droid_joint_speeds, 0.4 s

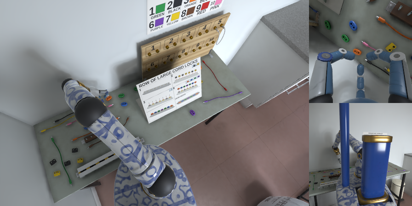R joints -33 55 -6 76 -20 57 -61, 572 179 113, 7 -37 -92, -18 91 -38, 30, tips 0 -23 133, 20 12 132, -20 12 132. Torso joints 586. Base. Camera 86 42 1016, 38 -16 -91, -30 -95 4

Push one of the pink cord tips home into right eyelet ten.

[-0.01, 0.18, 0.00, 0.00, -0.02, -0.17, 0.08, 0.83, 0.000, 0.004, -0.002, -0.004, -0.003, -0.003, 0.006, -0.004, -0.003, 0.000, 0.000, 0.000, 0.000]
